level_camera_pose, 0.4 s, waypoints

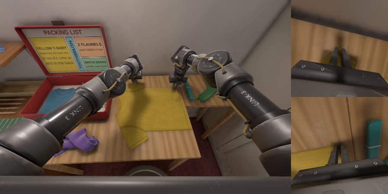R 213 611 567, 0 100 4, 100 0 3, 11. L -80 609 636, -1 93 38, 100 0 3, 12. Base. Head 0 52. Camera 626, 0 79 62, 100 0 0
R553653392500600504600500503011 L480652409499593538600500503012 B500500500 E500500

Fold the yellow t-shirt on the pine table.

R552654392500600504600500503009 L480653409499593538600500503009
